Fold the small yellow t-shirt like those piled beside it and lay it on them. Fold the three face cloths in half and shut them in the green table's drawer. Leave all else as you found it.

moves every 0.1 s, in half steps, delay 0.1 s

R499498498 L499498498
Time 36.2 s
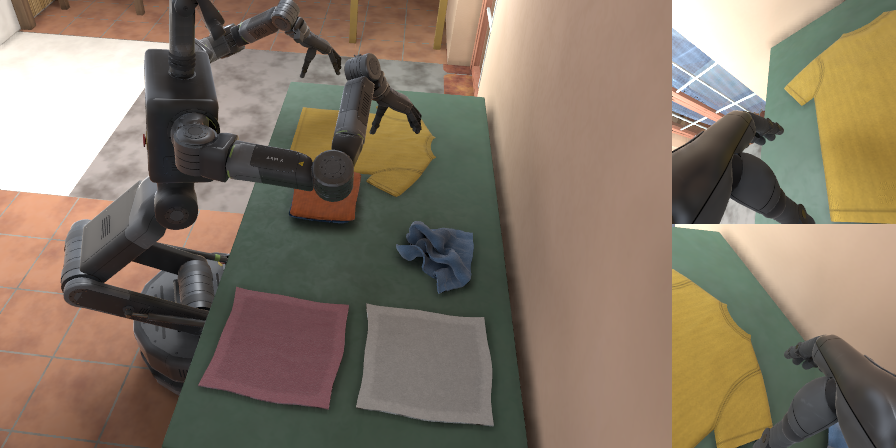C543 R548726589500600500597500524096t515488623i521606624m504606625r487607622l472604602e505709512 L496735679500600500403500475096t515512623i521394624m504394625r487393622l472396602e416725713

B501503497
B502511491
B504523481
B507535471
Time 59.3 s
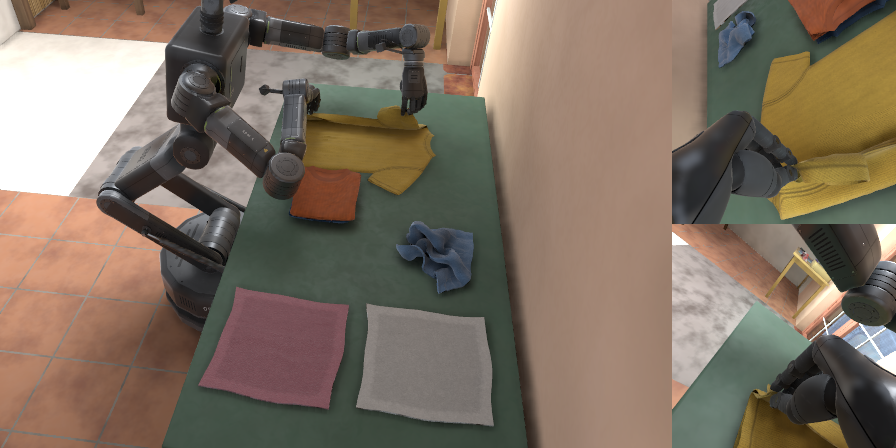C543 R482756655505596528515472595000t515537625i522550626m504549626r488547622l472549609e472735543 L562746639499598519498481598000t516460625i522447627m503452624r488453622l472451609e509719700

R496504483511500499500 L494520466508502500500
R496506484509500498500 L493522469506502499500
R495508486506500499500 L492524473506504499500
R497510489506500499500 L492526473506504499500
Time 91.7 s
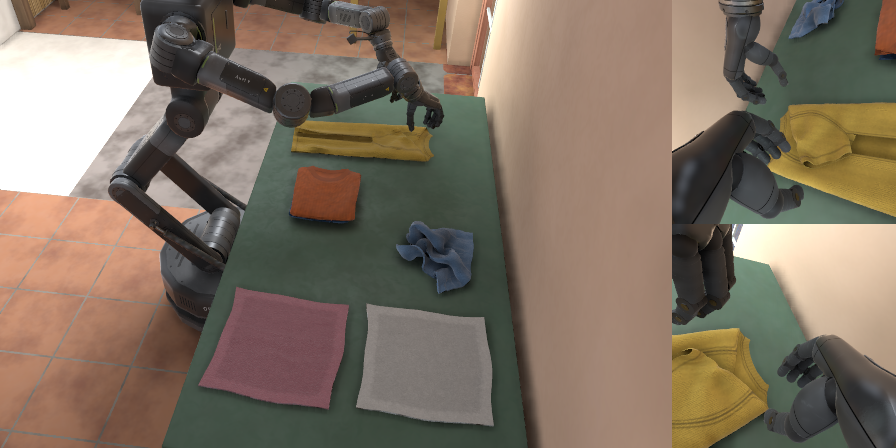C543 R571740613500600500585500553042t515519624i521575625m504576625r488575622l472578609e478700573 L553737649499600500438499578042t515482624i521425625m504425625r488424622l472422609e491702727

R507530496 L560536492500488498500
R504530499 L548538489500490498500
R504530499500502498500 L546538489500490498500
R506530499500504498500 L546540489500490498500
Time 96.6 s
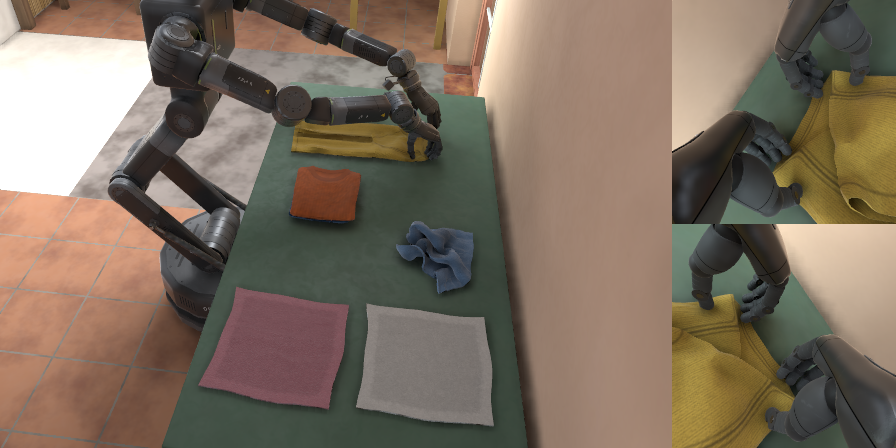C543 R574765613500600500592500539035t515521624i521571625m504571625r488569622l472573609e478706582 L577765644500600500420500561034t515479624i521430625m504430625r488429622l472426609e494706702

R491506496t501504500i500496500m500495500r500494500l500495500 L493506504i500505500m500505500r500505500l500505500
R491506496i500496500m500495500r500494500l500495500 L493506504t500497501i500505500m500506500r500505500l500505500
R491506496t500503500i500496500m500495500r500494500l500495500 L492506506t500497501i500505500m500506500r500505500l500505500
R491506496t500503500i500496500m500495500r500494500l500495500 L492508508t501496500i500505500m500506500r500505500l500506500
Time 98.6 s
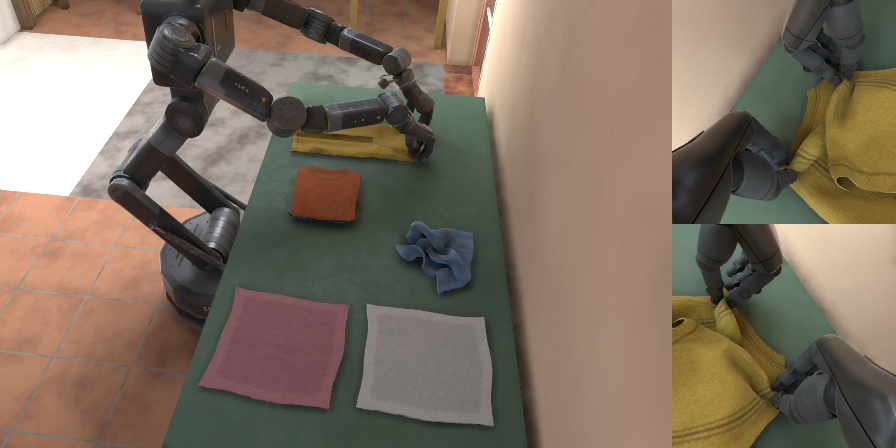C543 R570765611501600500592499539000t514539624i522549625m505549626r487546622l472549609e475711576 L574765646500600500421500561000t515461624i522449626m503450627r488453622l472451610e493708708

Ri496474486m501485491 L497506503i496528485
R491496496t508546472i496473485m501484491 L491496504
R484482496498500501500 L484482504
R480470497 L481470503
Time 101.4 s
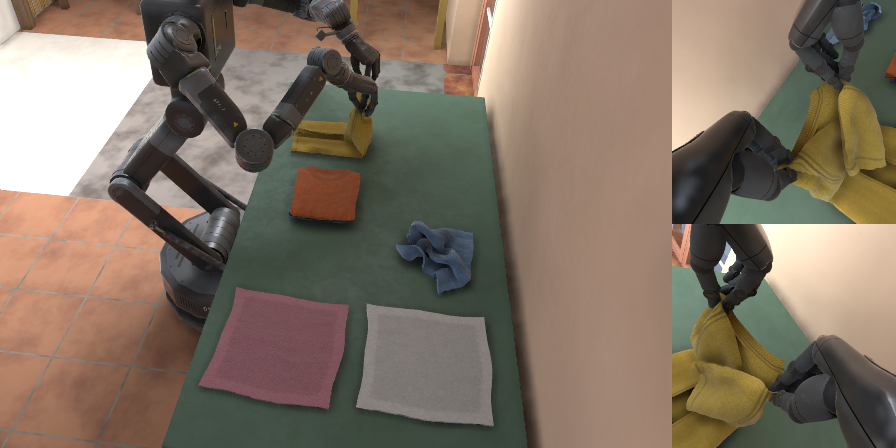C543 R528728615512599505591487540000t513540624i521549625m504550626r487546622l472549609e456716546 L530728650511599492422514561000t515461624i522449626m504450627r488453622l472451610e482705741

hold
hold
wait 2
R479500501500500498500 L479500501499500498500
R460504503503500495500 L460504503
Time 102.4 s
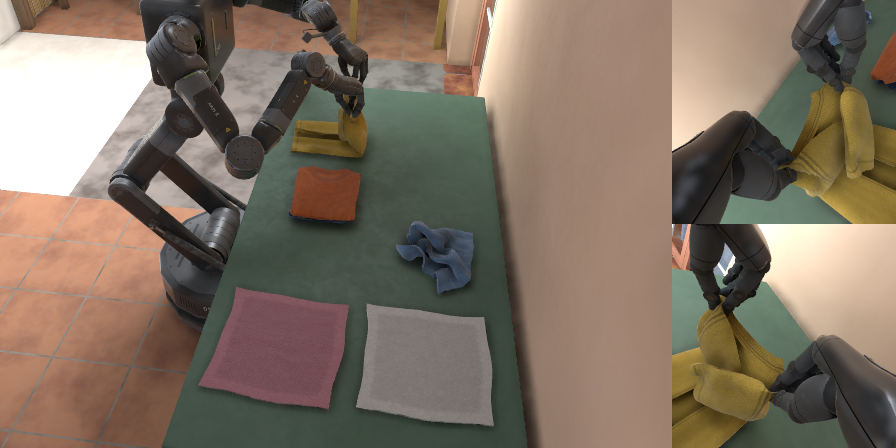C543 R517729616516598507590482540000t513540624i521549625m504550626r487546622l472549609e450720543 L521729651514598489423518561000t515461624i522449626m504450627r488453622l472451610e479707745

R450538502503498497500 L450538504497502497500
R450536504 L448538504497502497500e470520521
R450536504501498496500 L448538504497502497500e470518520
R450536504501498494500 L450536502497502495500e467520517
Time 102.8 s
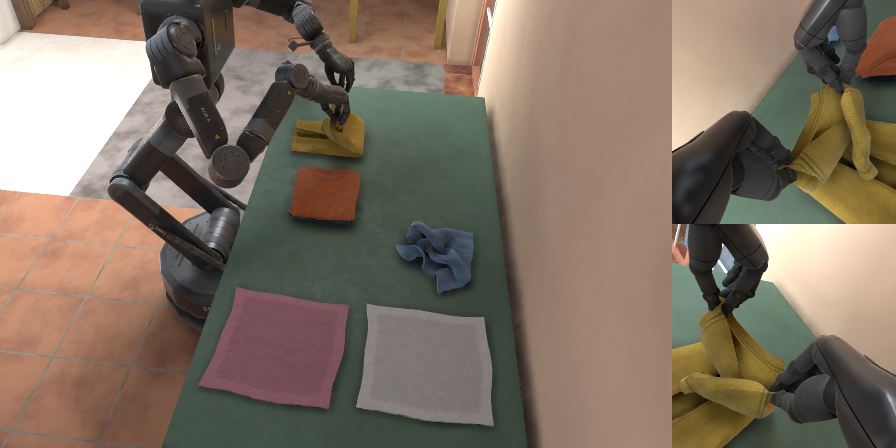C543 R508737616519598509589479540000t513540624i521549625m504550626r487546622l472549609e441724539 L511737651516598487424521561000t515461624i522449626m504450627r488453622l472451610e473712749

R454538501 L454536503
R458538502503498497500 L458536502499502498500
R463540501 L462540503499502498500
R462538503500498498500 L465538502499502498500
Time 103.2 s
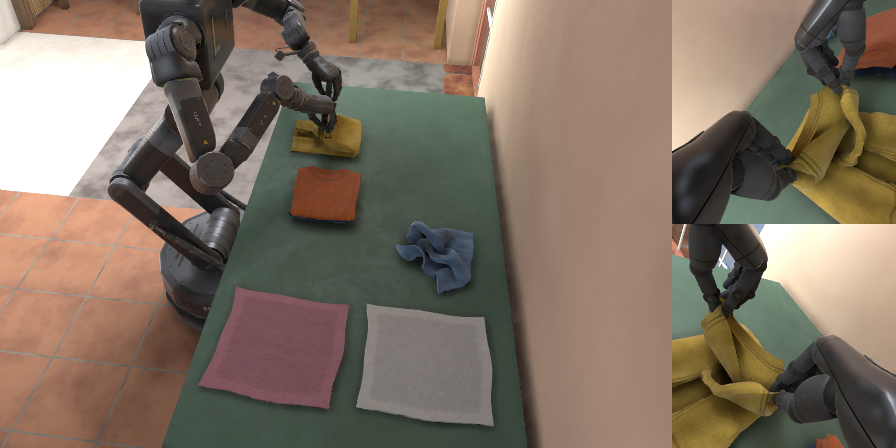C543 R499745617522597510588476541000t513540624i521549625m504550626r487546622l472549609e430728537 L502745652518597485425523562000t515461624i522449626m504450627r488453622l472451610e466716752

R463538501500498498500 L462540503499502498500
R465538502501498496500 L464538504499502498500
R469536501 L467536502497500497500
R473530502502500499500 L473530502
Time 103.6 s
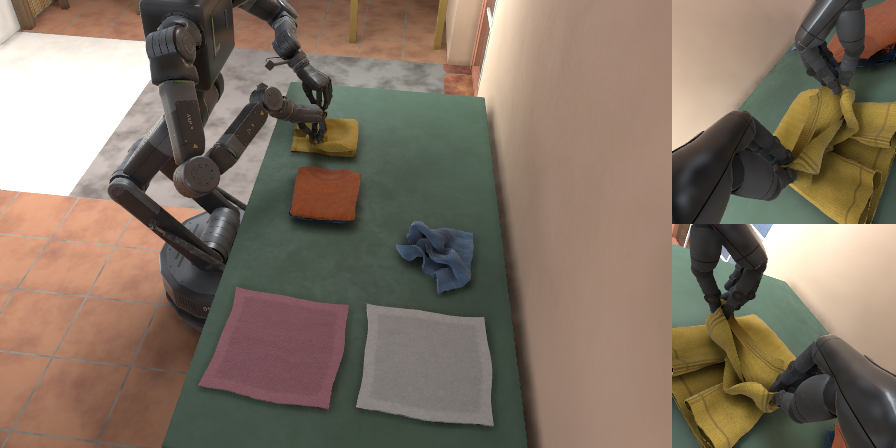C543 R491754617524597511587474542000t513540624i521549625m504550626r487546622l472549609e419730535 L494754652520597483426526562000t515461624i522449626m504450627r488453622l472451610e457721754

R477528503502500499500 L477528503
R481526502 L483526502499500498500
R487518501500500498500 L487518501
R496506499
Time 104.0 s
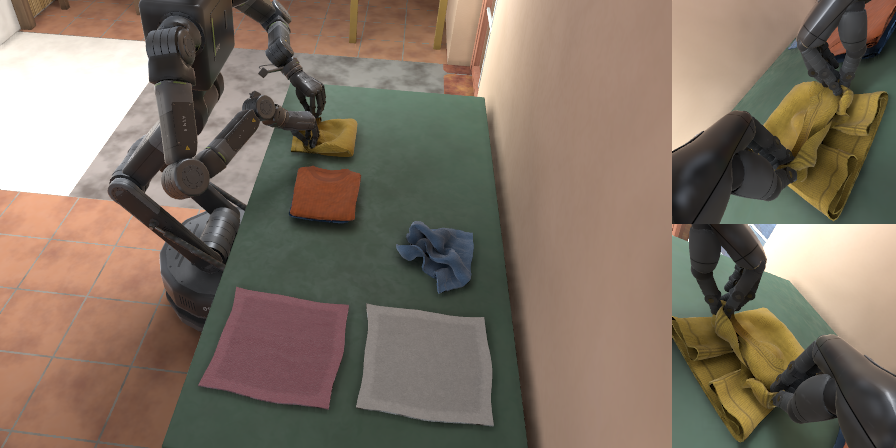C543 R487759618525596512587472542000t513540624i521549625m504550626r487546622l472549609e413731535 L490759653521596482426528562000t515461624i522449626m504450627r488453622l472451610e453724755

L500500500
hold
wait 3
R504500501 L504502499
hold
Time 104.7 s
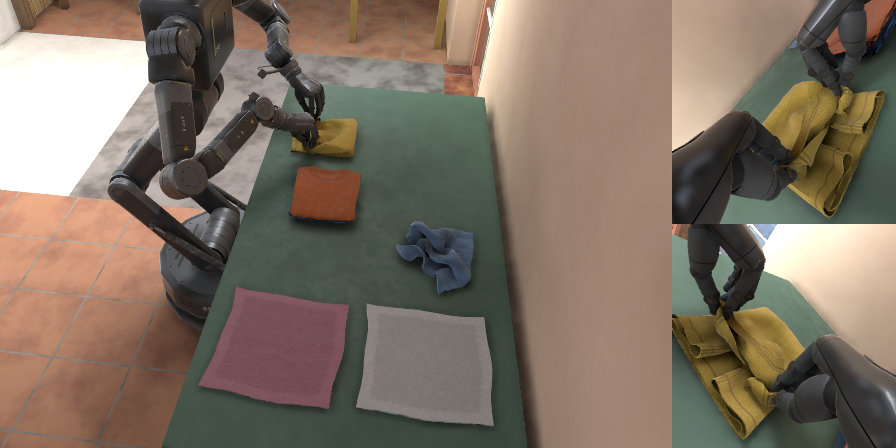C543 R487759618525596512586472542000t513540624i521549625m504550626r487546622l472549609e413731535 L490759653521596482426528562000t515461624i522449626m504450627r488453622l472451610e453724755

hold
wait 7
R502500499500500502500t509544473i496474485m502485491r500501500l500501500 L504500499501500502500t507457474i496527486m501515491r500499500
R504500499497500505500t506528486i498488494m501496496r499509501l499507501 L504498499505500505500t504472485i498514493m500504495r499491501l498493501
R506500499496500507500t503497499i500511501m500517501r498525503l498521501 L505498497505500505500t501501498i499489501m499483501r499478501l498481501
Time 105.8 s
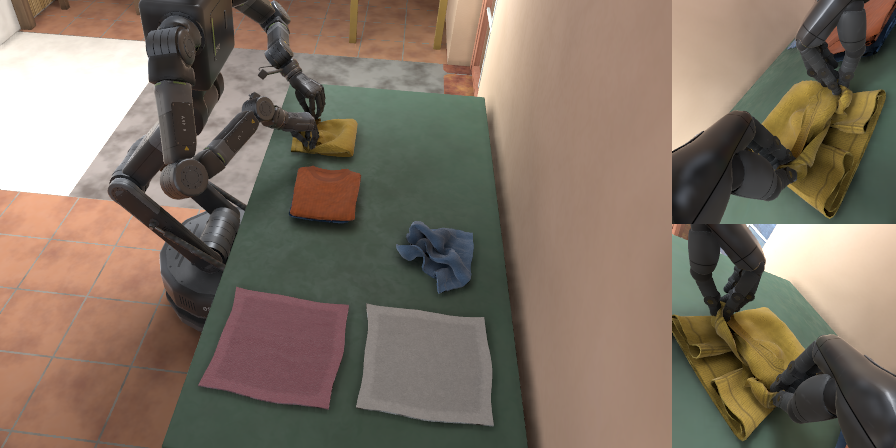C543 R487759618525596512587472542000t513540624i521549625m503550626r487546622l472549609e413731535 L490759653521596482426527562000t515461624i522449626m504450627r488453622l472451610e453724755

R506500501496500507500t502476501i500526500m500528501r499531501l500527500 L505500497505500505500t500521500i500477500m500476499r500474501l500474500
R504500501497500505500t504472501i501527500m501524500r500520499l501519500 L504500499505500505500t500528501i499477500m501479499r500476500
R504500501497500505500i500521499m501515498r502510498l501510499e520498501 L504498499505500505500i499481498m501485498r501488498
R504500499496502507500t501492499i500508499m500504498r501503498l501506499 L505498497504502507500t500509500i499492499m500493499l501494499
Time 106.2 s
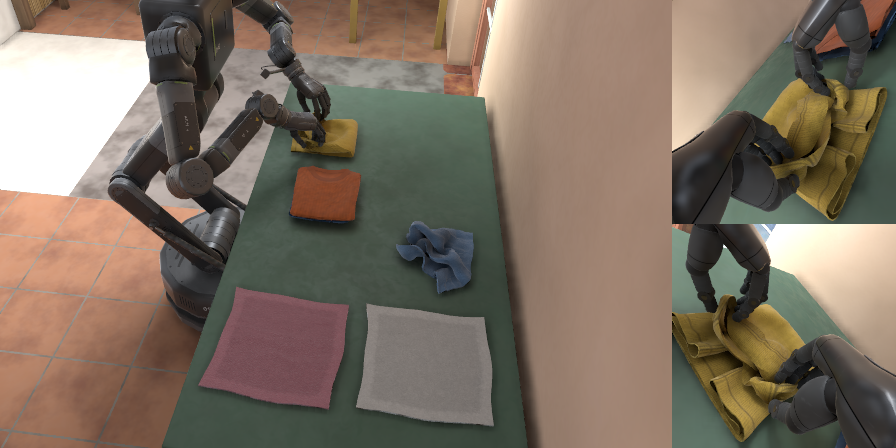C543 R488759618520597510588478543033t515524625i521570626m504574627r486575623l472574610e416732536 L491759652517597486425522563030t515475624i522430626m504429626r487427623l471426610e456724753

R506500499496502507500t500499500i500501500 L505500497504500507500
R506498499498500508500 L505498497505500505500e518492492
R504498501498500508500 L502498499505500505500
R504498501497500505500 L504498499505500505500i500501500
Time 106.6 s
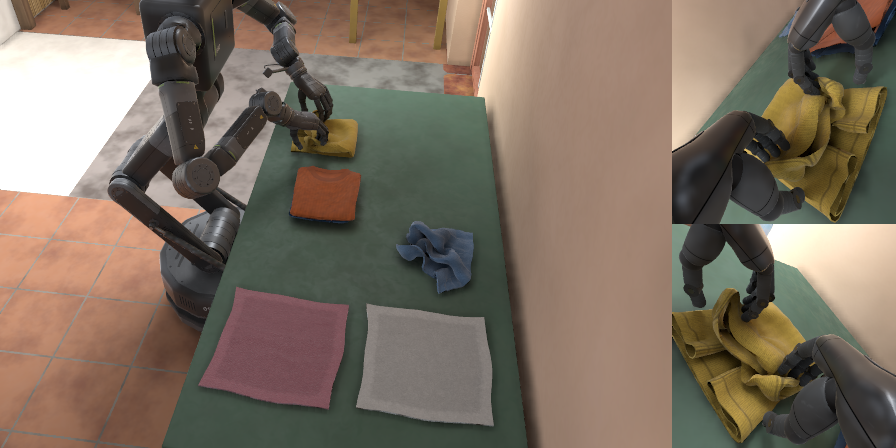C543 R489760618516599507589483542047t515515624i521577625m504578625r487578621l472580609e420731537 L491759652513599489425517564047t515484624i521422625m504422625r488422621l472421609e459723752

R504500501497500505500 L505500497505500505500
R504500499497500505500 L507498498505500505500
R504500499496500507500 L505498497505500505500
hold
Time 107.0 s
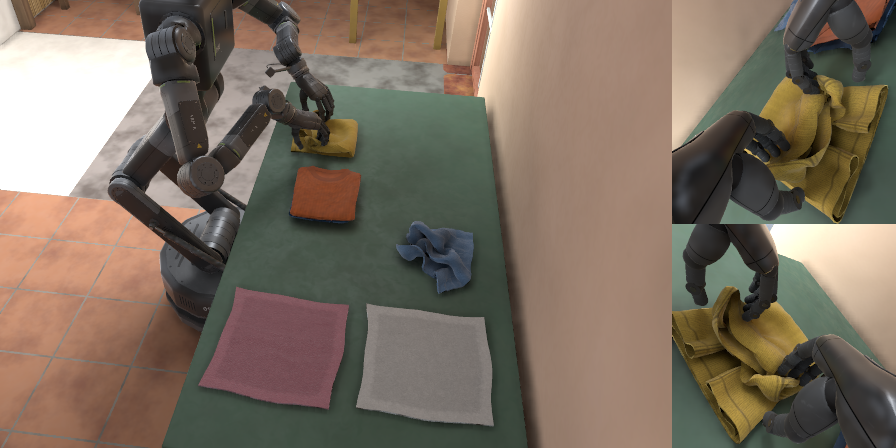C543 R489759618512599505590487543047t515516625i521577625m504578625r487578621l472580609e423731538 L492759652509599492424512564046t515484624i521423625m504422625r488422621l472420609e462722750

R502498500
hold
hold
hold
R502488500499500506500 L502488499503500505500
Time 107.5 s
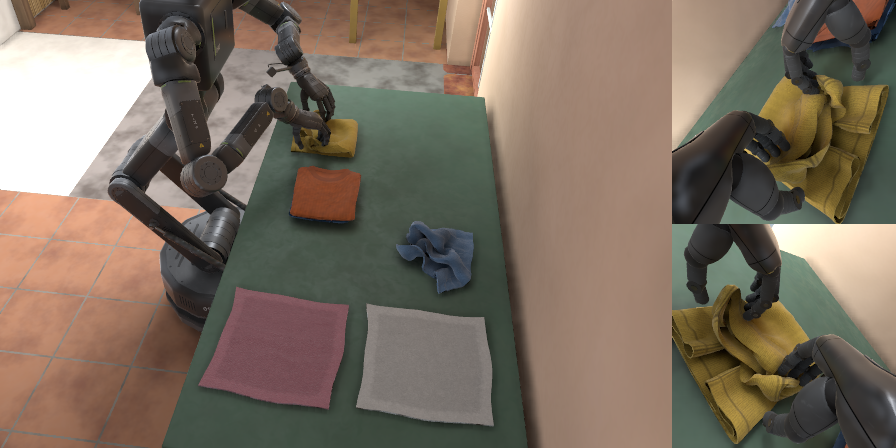C543 R489760618509599504590490543047t515516625i521577625m504578625r487578621l472580609e425731538 L492759652508599494424510564046t515484624i521423625m504422625r488422621l472420609e463722749

R503476503496498509500 L503476497506500510500
R505466503495498511500 L503468495507500512500
R507470504495500513500 L503470495509500513500
R521478505491502518500 L514478495513500514500
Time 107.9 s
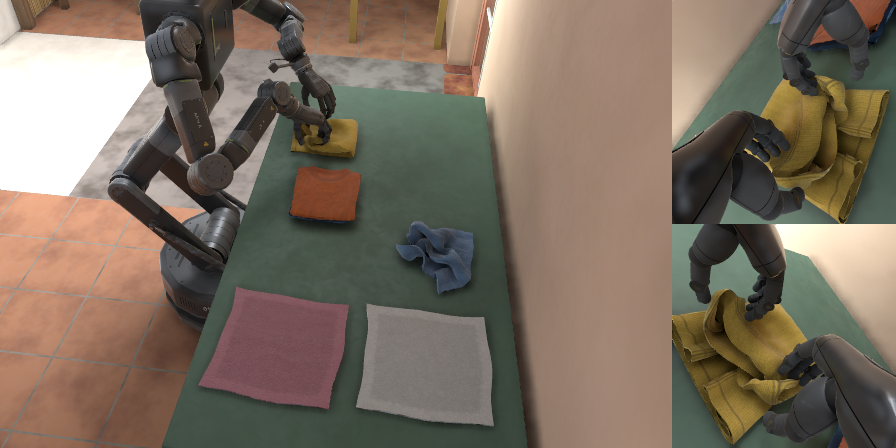C543 R490755618503600502590497544047t515516625i521577625m504578625r487578621l472580609e432730540 L493755651502600498424503564046t515484624i521423625m504422625r488422621l472420609e468720746

R537488507490502522500 L525488492515498516500
R547494510490502522500 L533494490516496518500
R547496510490504522500 L533496490516496520500
R545494509488504522500 L533494490516498520500
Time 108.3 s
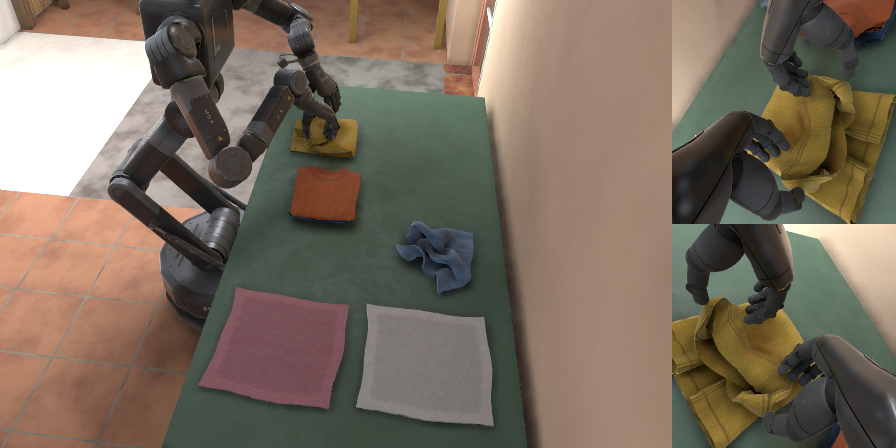C543 R496753619490599496590511542047t515516625i521577625m504578625r487578621l472580609e442729546 L496753650492599507423489563046t515484624i521423625m504422625r488422621l472420609e474719740

R541492508489502520500 L529494491514498518500
R528494505493502513500 L518494492510498511500
hold
hold
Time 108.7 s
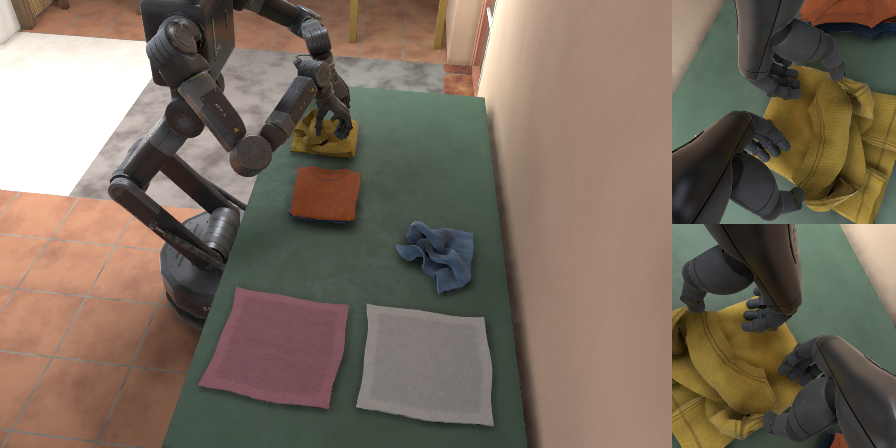C543 R504752620476596489588526539047t515516625i521577625m504578625r487578621l472580609e453726554 L502752649479596516424474560046t515484624i521423625m504422625r488422621l472420609e481716732

hold
hold
hold
R498498501
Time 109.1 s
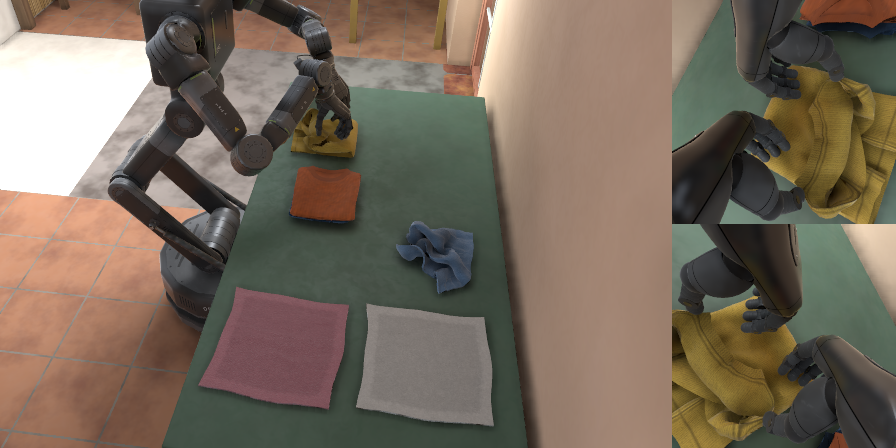C543 R503752620476597490588526539047t515516625i521577625m504578625r487578621l472580609e453726554 L502752649479597516424474560046t515484624i521423625m504422625r488422621l472420609e481716732

R496498501 L498498501
hold
hold
hold
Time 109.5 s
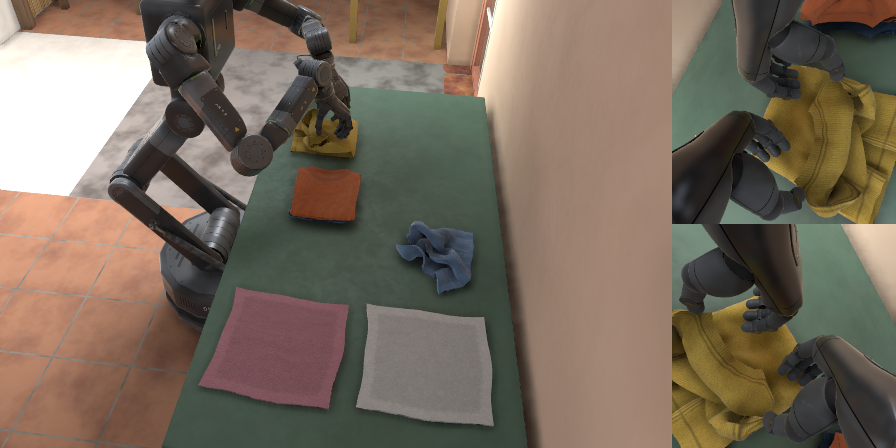C543 R503752620476597490588526539047t515516625i521577625m504578625r487578621l472580609e453726554 L502752649479597516424474560046t515484624i521423625m504422625r488422621l472420609e481716732

hold
R499504498500492500500 L497504503500508500500
R497510495500484500500 L496512507500516500500
R496514493500480500500 L496516509500520498500
R495514495502480500500 L496514507500518498500
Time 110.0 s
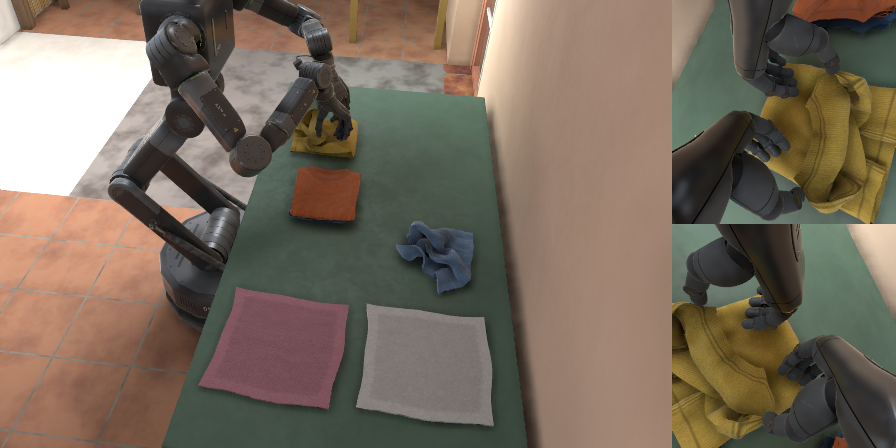C543 R503754620477597488585526546047t515516625i521577625m504578625r487578621l472580609e452726552 L501754650481597518430474566046t515484624i521423625m504422625r488422621l472420609e480716734

R493514496500484500500 L492514506500514500500
R488514497500490500500 L490514506500510500500
R484514498500492500500 L486514505500508500500
R482514500500494500500 L485514502500508500500
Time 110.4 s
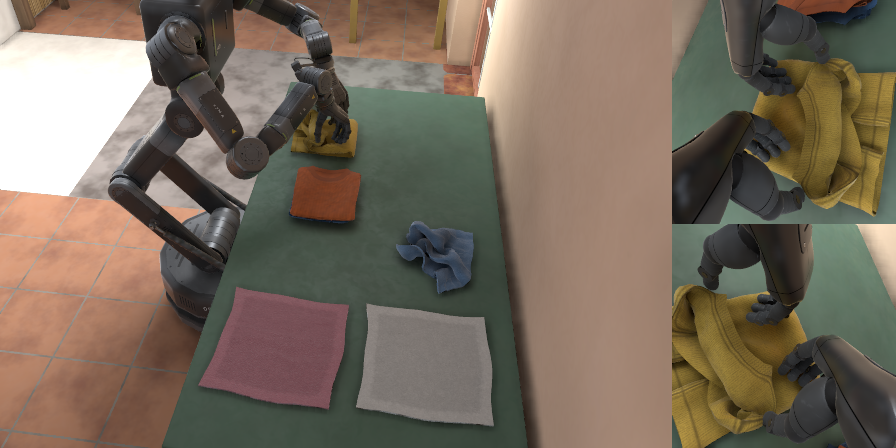C543 R501757619478597486580526554047t515516625i521577625m504578625r487578621l472580609e450726550 L500757651483597519435474572046t515484624i521423625m504422625r488422621l472420609e478717736

R475508500500496500500 L479508503
R469502501 L472502504
R463498501500500502500 L468498503501500502500
R460500503 L468498503
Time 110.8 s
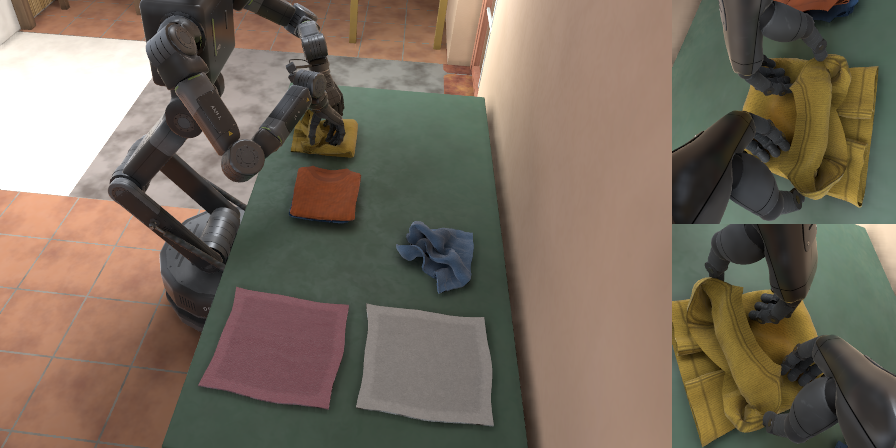C543 R496758619478596485579526555047t515516625i521577625m504578625r487578621l472580609e447727549 L495759652483596520437474573046t515484624i521423625m504422625r488422621l472420609e477718737

R460500503498500501500 L468498503
R462500503498500501500 L468498504502500500500
R460498503 L466498504504500501500
R463498501499500504500 L468498503503500503500e500500500
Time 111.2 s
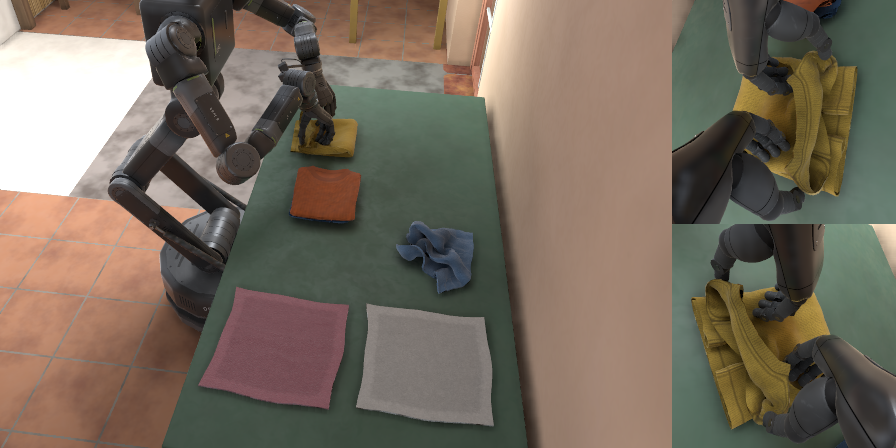C543 R489759619477596484579528555047t515516625i521577625m504578625r487578621l472580609e445728548 L490759653482596521437472573046t515484624i521423625m504422625r488422621l472420609e476719738

R465498502497498503500 L469498501e502500500
R467498502497498503500 L470498503501502502500e500502500
R466498504497498503500 L468498503503502503500e499504498
R467498502499498504500 L470496503503502503500
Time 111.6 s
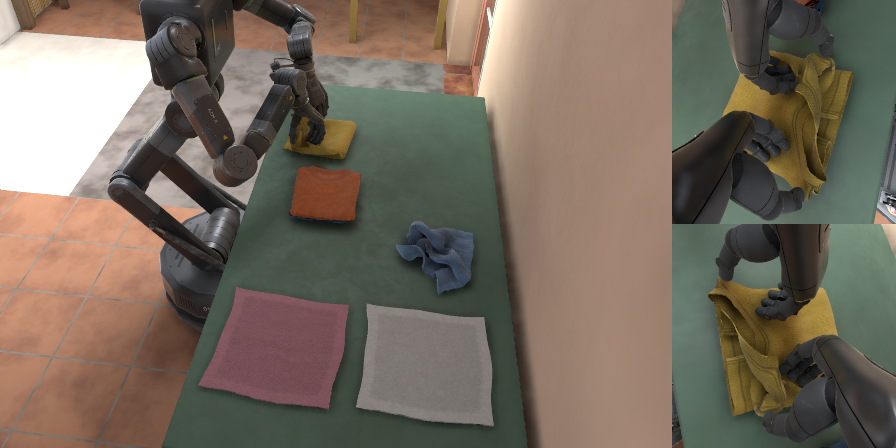C543 R481758620475595482578531555047t515516625i521577625m504578625r487578621l472580609e443730547 L483758653480595523439470573046t515484624i521423625m504422625r488422621l472420609e476719738

R467498502499496504500 L471498501503502503500
R467498502 L471498501503502503500
R467496502497498503500 L469498501503504503500
R468498503497498503500 L470498503
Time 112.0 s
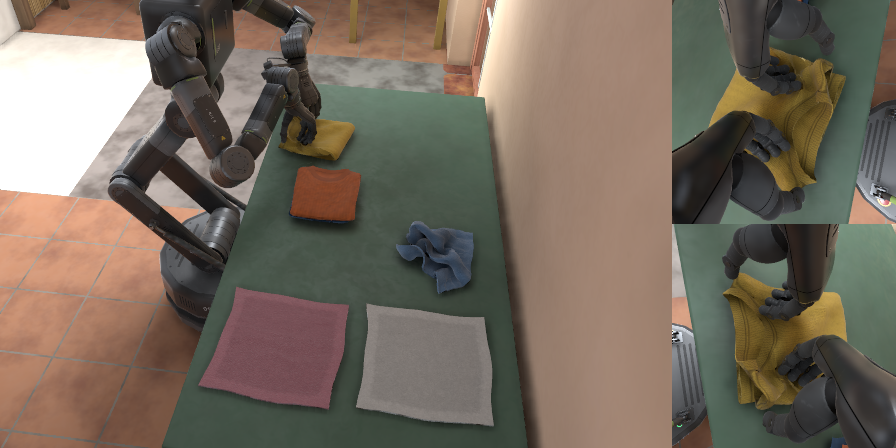C543 R474758620474595481576533556047t515516625i521577625m504578625r487578621l472580609e441730547 L477758654479594526440467573046t515484624i521423625m504422625r488422621l472420609e475720737

R479498503 L481498502
hold
L498498500
hold
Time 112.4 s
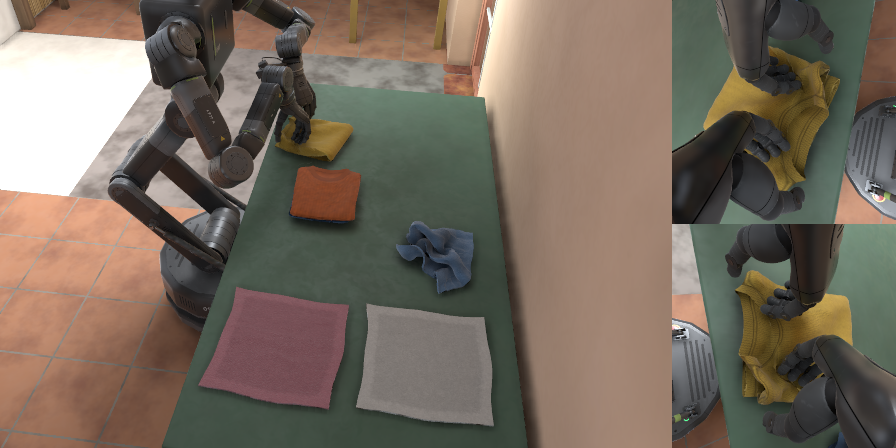C543 R471758620473594480575534557047t515516625i521577625m504578625r487578621l472580609e440731547 L474758654479594526441466573046t515484624i521423625m504422625r488422621l472420609e475721736

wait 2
R499486498503498495500 L501486502497504497500
R499474496506496491500 L503474505491508494500
R498466493507496489500 L502466507490510491500
R498468491507496487500 L502468509490510491500
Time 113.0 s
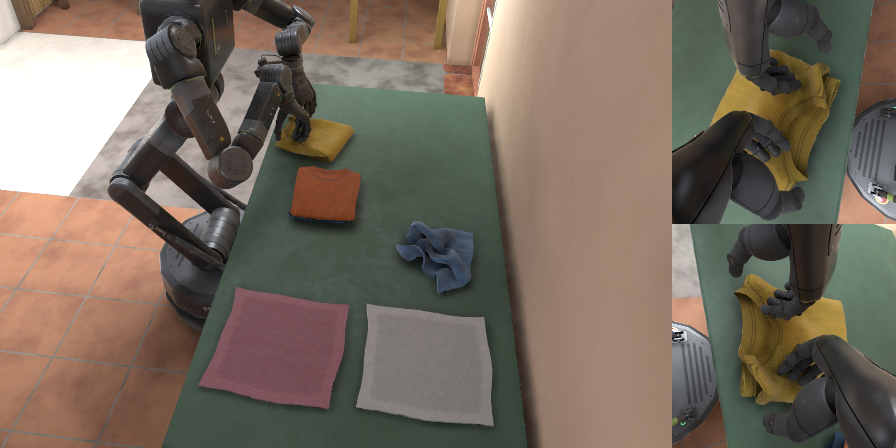C543 R471755620477596482575529559047t515516625i521577625m504578625r487578621l472580609e440730545 L475755654482596523443471577046t515484624i521423625m504422625r488422621l472420609e475719739

R499474485509492488500 L507474514488512491500
R499484479511490488500 L513484522485516492500
R497488477513490489500 L516488527485518492500
R496488476513490489500 L516488529485516492500
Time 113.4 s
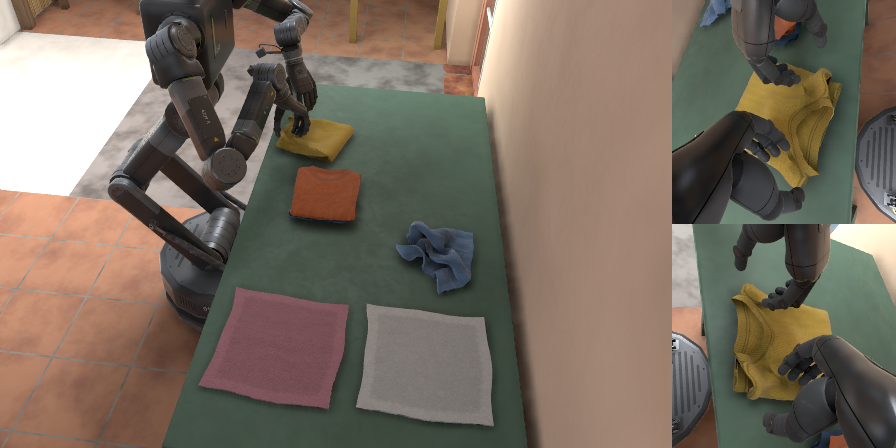C543 R472750617486598488574518564047t515516625i521577625m504578625r487578621l472580609e434726537 L477751657490598516449481584046t515484624i521423625m504422625r488422621l472420609e471714749

R498488475512488486500 L516488529483516492500
R498488475512488486500 L518488529483518492500
R497490477511488488500 L516490529485518492500
R497490477511490488500 L516490527485516494500
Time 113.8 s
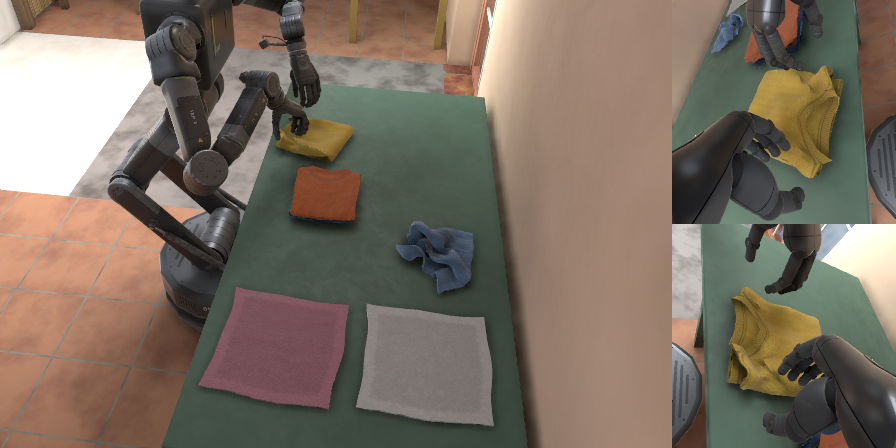C543 R471748612496600496570506571047t515516625i521577625m504578625r487578621l472580609e424721528 L480748663497600506459494591046t515484624i521423625m504422625r488422621l472420609e463707761

R499492485 L510494517491510496500
hold
R502500500502500500500
hold
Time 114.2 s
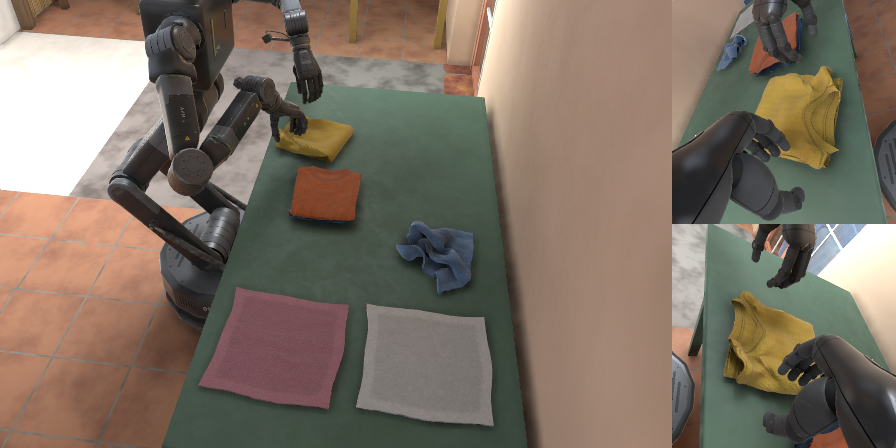C543 R471747610500600499567500574047t515516625i521577625m504578625r487578621l472580609e420718525 L482747666500600501465500594046t515484624i521423625m504422625r488422621l472420609e460704765

R500500498
hold
R502498500 L502498500
R505500503500498500500 L503498503500498500500 B499500497
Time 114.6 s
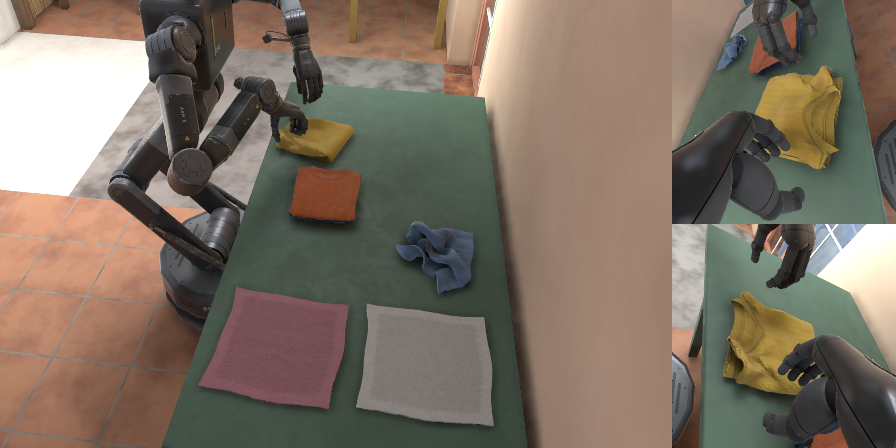C543 R471747610500600500567500574047t515516625i521577625m504578625r487578621l472580609e420718525 L482747665500600501465499594046t515484624i521423625m504422625r488422621l472420609e460704765

R511500507 L506498508 B497499494
R514500510500496500500 L507498512500496500500 B495498490
R518498513500494500500 L509498515500494500500 B493498488
R523498516500494500500 L510500517500494500500 B492498485
